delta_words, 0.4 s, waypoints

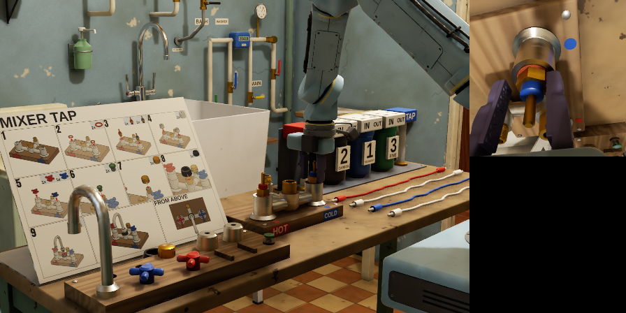R 184 332 1395, 1 100 0, 69 -1 -72, 35. Base. Camera 399, 0 20 98, 100 0 0

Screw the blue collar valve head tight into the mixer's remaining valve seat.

R right 0 tipaway 0 close 21 B500500500
